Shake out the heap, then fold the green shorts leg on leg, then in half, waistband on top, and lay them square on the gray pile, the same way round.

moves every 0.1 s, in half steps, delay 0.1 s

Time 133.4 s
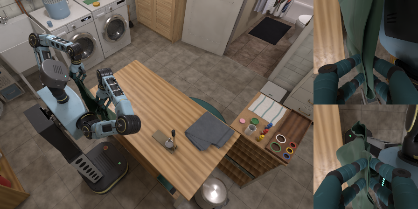C555 R420732413480596480433471432000t519496631i519511633m481509632r481494631e466690357 L370732463480596479433471432000t520503632i519488632m481493632r481508632e312687507

R497550499e501552502 L497550499e500552500
R497548499e499552503 L497550499e502552499
R497552499e499554503 L497552499e502554499
R499552498e500554500 L497552499e502554499
R498552496e500554500 L498552496e502552499
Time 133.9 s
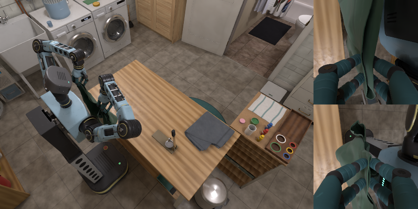C555 R420742413480596480433471432000t519496631i519511633m481509632r481494631e466701357 L370742463480596479433471432000t520503632i519488632m481493632r481508632e312698507

R499550498e500552500 L498550496e502552499
R499550498e501552502 L498550496e502552499
R499552498e501552502 L497552499e503554501
R497550499e501552502 L497550499e503552501
R497544499e498550501 L497544499e502550499
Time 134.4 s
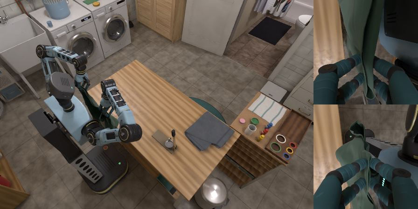C555 R420754413480596480433471432000t519496631i519511633m481509632r481494631e466714357 L370754463480596479433471432000t520503632i519488632m481493632r481508632e312711507

R497532499e496542502 L499532498e502544495
R498520496e496530502 L499520498
hold
hold
hold
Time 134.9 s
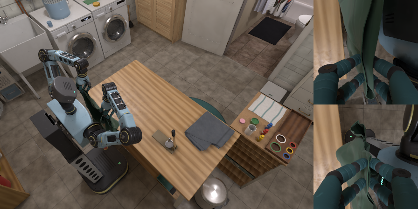C555 R420759413480596480433471432000t519496631i519511633m481509632r481494631e465720357 L370759463480596479433472432000t520503632i519488632m481493632r481508632e312717506

hold
hold
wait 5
R502502504 L502502504
R506508508 L506508508
R513514514 L513514514
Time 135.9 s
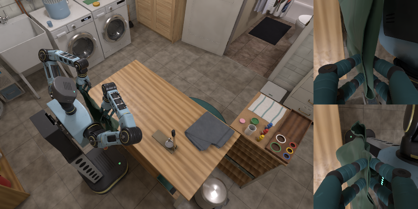C555 R421759414479596480433471432000t519496631i519511633m481509632r481494631e466720358 L370759463480596479433471432000t520503632i519488632m481493632r481508632e313717507

R520520520 L518522520
R525528526 L525528526
R532534532 L530534532501500502500
R537540538e511508524 L537540538e525506513
R542544545e511508528 L542544545e530508513
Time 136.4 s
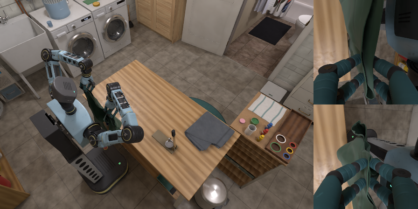C555 R425764418479596479433471432000t519496631i519511633m481509632r481494631e468722360 L375764468479596479433471432000t520503632i519488632m481493632r481508632e315719509

R546548547e510508533 L546548547e530510513
R546548549 L546550549e533512516
R548548548501500497500 L546550549e535514515
R549548550 L546550549e537514514
R549548550 L546548549e539516513
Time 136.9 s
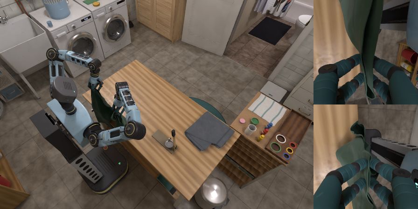C555 R435774428479595479433470432000t519496631i519511633m481509632r481494631e470724366 L385774478479595479433470432000t520503632i519488632m481493632r481508632e322721511

R549548550 L547548551e539516513
R548548548505500496500 L547548551505500496500e537514509
R548548548507500492500 L547548551507500492500
R548548548511500491500 L546548549509500491500
R546548549511500491500 L548548548510500489500
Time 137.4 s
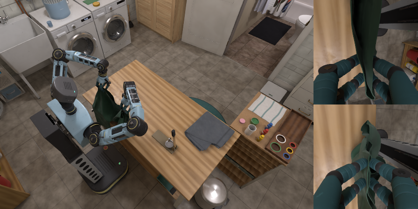C555 R446784439481596480432473432000t519496631i519511633m481509632r481494631e472727374 L395785489480596481433472432000t520503632i519488632m481493632r481508632e330724514

R546550549511500491500 L548550548510500489500
R546550549510500489500e504514533 L549550550510500489500
R549548550510500489500e502512534 L547548551510500489500
R549546550511500491500e500512535 L547548551511500491500
R549546550511500491500 L547546551511500491500
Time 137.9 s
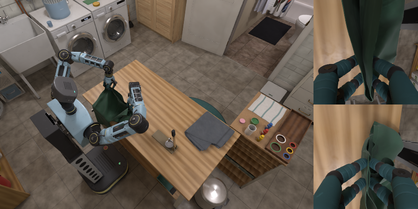C555 R457796451488598487431482430000t519496631i519511633m481509632r481494631e474731382 L406796500487598487431482430000t520503632i519488632m481493632r481508632e338728516

R549546550511500491500 L549546550510500489500e538516501
R549544550511500491500 L549544550508500490500
R550542552510500489500 L550542552510500489500
R552540551510500489500 L550540552510500489500
R553538553512500488500e497520541 L551540554510500489500
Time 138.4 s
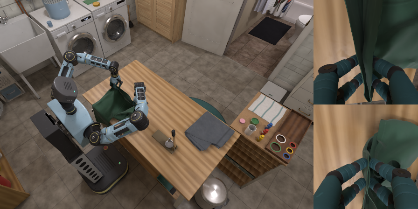C555 R466804460493599492430490429000t519496631i519511633m481509632r481494631e474735388 L415805510492599493430489429000t520503632i519488632m481493632r481508632e344731516

R553536553514500487500e496518535 L553538553513500485500
R551536554519500483500e496516530 L553536553519500483500
R551534554520500482500e496516526 L553534553521500479500
R553532553523500478500 L553532553521500479500
R553530555523500478500 L553530555521500477500
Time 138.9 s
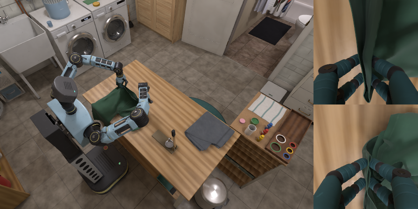C555 R478813472504600504430505429000t519496631i519511633m481509632r481493631e473739396 L428813522503600504430505429000t520503632i519488632m481493632r481508632e352737516

R554530557523500478500 L554530557521500477500
R556528556523500478500 L554528557522500477500
R554528557523500478500 L554528557523500478500
R556524556523500478500e493522527 L556524556523500478500
R554522557523500478500e489522534 L556522556522500477500e526538499
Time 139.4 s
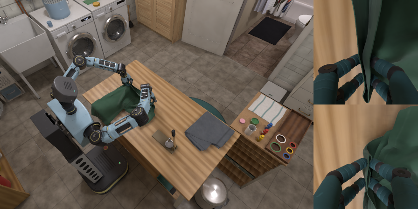C555 R489819483516597516432523430000t519496631i519511633m481509632r481493631e473743400 L438819533515597517432523431000t520503632i519488632m481493632r481508632e356741515

R555520558523500478500 L556520556522500477500
R555518558524500476500 L554520557524500476500
R551514554524500476500 L551516554522500477500
R546512549523500478500 L546512549521500479500
R541508541519500483500e494536520 L541508541518500481500
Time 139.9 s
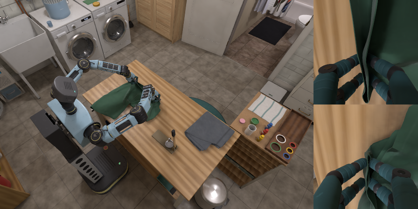C555 R501823495530590530437543435000t519496631i519511633m481509632r481493631e471748406 L450824545529591531436542435000t520503632i519488632m481493632r481508632e362747514

R533506533516500486500 L533506533517500484500e516534497
R527504525512500488500 L525504526512500488500
R519504518511500491500 L519504518509500491500
R509500511 L511500510506500493500
R504500505
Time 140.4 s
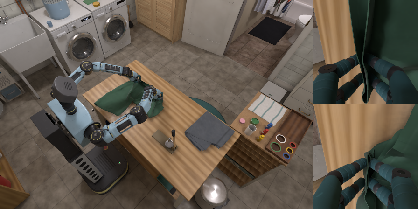C555 R507825502538584539442554440000t519496631i519511633m481509632r481493631e470754409 L457825552537584539441554440000t520503632i519488632m481493632r481508632e365753513

hold
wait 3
R499498498t499526484i500460472m500464474r500535475
R500496500t499515490i500471482m500475483r500524484
R502494499t499493498i500496494m500499495r500499496
R503492501t499477500i500515498m500518499r500481500
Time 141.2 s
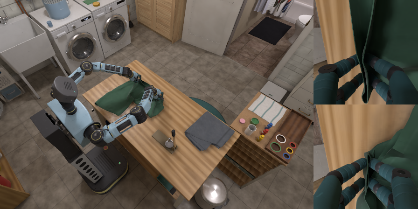C555 R508825502538584539442555440000t519495631i519511633m481509632r481493631e470754409 L457825552538584539441555440000t520503632i519488632m481493632r481508632e365753513

R503490501t499475501i500520499m500521500r500477501
R503490501t500481501i500520501m500521501r500478501
R503490501t500493500i500510500m500510500r500490500
Rt500499500i500503500m500503500r500497500 L497498499
Rm500499500r500501500
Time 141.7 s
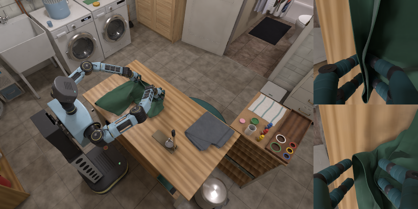C555 R509823503538584539442555440043t518470631i519529631m481530631r481470631e470754410 L457825552538584539441555440000t520503632i519488632m481493632r481508632e365753513

Rt500501500
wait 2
R497496497
R498486496
R500476496
R502460495
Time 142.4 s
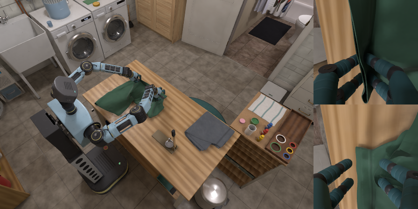C555 R509822503538584539442555440042t518471631i519529631m481529631r481471631e470753410 L457825552538584539441555440000t520503632i519488632m481493632r481508632e365753513

R504448494
R507438490496502502500
R509434487492502506500
R509432476486502513500
R508436464480500518500
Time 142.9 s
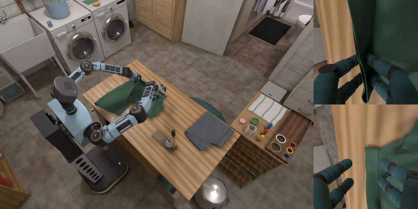C555 R511810501536586536440551439042t518471631i519529631m481529631r481471631e470749408 L457825552538584539441555440000t520503632i519488632m481493632r481508632e365753513

R505442447477500522500
R502446436478500523500
R499456430479500523500e506480484
R496466434480500520500e504482485
R496476443482500515500e502486486
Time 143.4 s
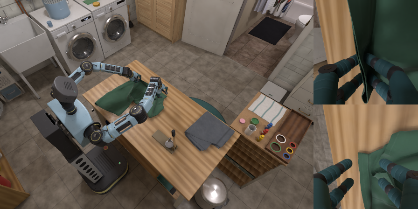C555 R511800490524594524434534433042t518471631i519529631m481529631r481471631e471746405 L457825552538584539441555440000t520503632i519488632m481493632r481508632e365753513

R495486454487500510500e504492489
R498492470492502506500 L497500499
hold
hold
hold
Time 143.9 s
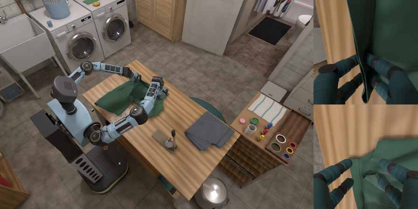C555 R511798483518597518432525432042t518471631i519529631m481529631r481471631e472743402 L457825552538584539441555440000t520503632i519488632m481493632r481508632e365753513

hold
R495500498501504502500
R493500499502510504500
R489500500502520505500
R487500501503528507500
R485500505506536508500
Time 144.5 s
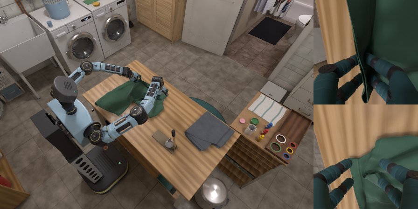C555 R510798483517597517425524438042t518471631i519529631m481529631r481471631e471743402 L457825552538584539441555440000t520503632i519488632m481493632r481508632e365753513

R483502506507542510500
R480504505508546512500
R480504505508548512500
R480504505508548512500
R480504505508550512500e493498514
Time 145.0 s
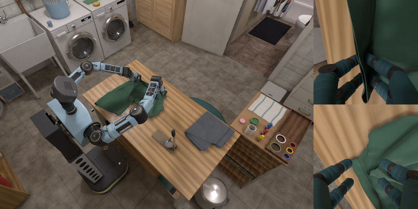C555 R507799485515597517409520463042t518471631i519529631m481529631r481471631e471743403 L457825552538584539441555440000t520503632i519488632m481493632r481508632e365753513

R480506505506550513500
R480506505506550513500
R480508505506548513500
R481508506508548512500
R483508506508548512500
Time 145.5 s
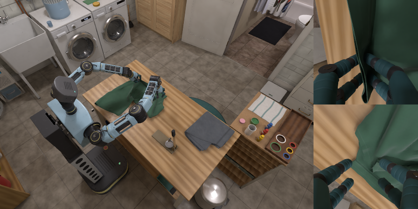C555 R503801486512598516401513497042t518471631i519529631m481529631r481471631e470743404 L457825552538584539441555440000t520503632i519488632m481493632r481508632e365753513

R482508504508548512500
R482508504508548514500
R482508504508548514500e496496506
R482508504508550512500e496498506
R480508505508550512500e497498508
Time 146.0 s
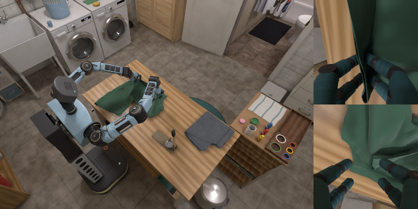C555 R500803488509598518405503532042t518471631i519529631m481529631r481471631e470744405 L457825552538584539441555440000t520503632i519488632m481493632r481508632e365753513

R480508505505550511500
R483508506505548511500
R483510506505548511500
R483512506504550509500
R483514506504550509500
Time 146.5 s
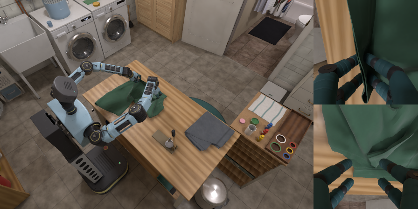C555 R497805489509598518422495563042t518471631i519529631m481529631r481471631e470743405 L457825552538584539441555440000t520503632i519488632m481493632r481508632e365753513

R484514507504550509500
R484514507504548509500e491502513
R484514507504550509500e490500516
R485514507506550508500
R485516507507550510500
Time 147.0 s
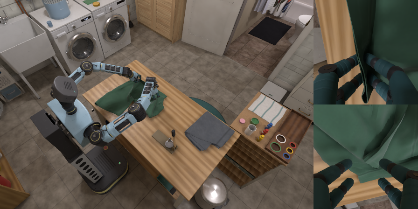C555 R494808491509598518453488588042t518471631i519529631m481529631r481471631e469743407 L457825552538584539441555440000t520503632i519488632m481493632r481508632e365753513

R485516507505548511500
R486518508505548511500
R486518508504550509500
R486518508504550509500
R486516508503544507500e488504517
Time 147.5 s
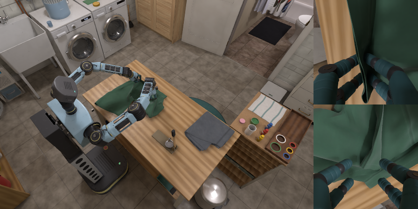C555 R491812493509598518484483597042t518471631i519529631m481529631r481471631e468744409 L457825552538584539441555440000t520503632i519488632m481493632r481508632e365753513

R487514506503538507500
R491510504504530505500
R493506503504522505500
hold
R497502499501506502500
